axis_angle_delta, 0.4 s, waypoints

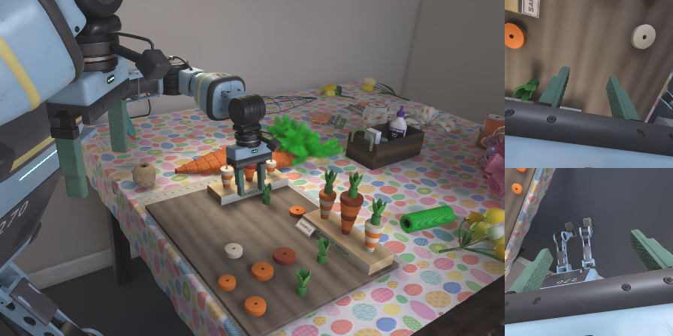R 378 -209 455, 0 0 -100, 0 -100 0, 110. L 512 322 133, 11 -13 -98, -75 -66 0, 53. Base. Camera 610 -663 704, -9 88 -46, 99 12 5

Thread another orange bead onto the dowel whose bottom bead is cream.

right position: 0.0 0.0 0.0
left position: -0.8 -14.3 -3.0; rotation: 0.73 0.69 0.01 6.1
base: 0.0 0.0 0.0
